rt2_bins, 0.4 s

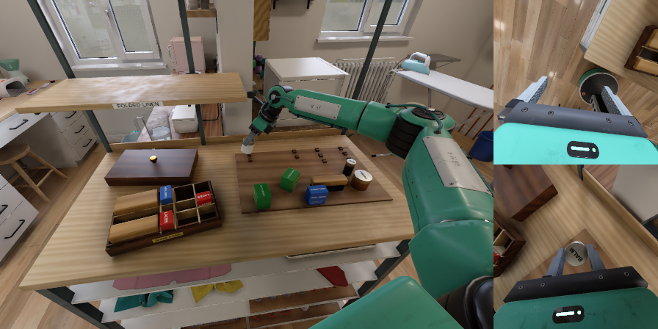R 757 -301 111, 30 42 -86, 71 -70 -9, 43. L 513 438 268, 0 0 -100, 0 -100 0, 110. Base. Head -23 39. Camera 135 -33 540, 71 -30 -63, -38 -92 0

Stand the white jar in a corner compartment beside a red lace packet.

0 88 154 178 134 126 88 177 128 128 128 128 128 128 0 128 128 128 128 128
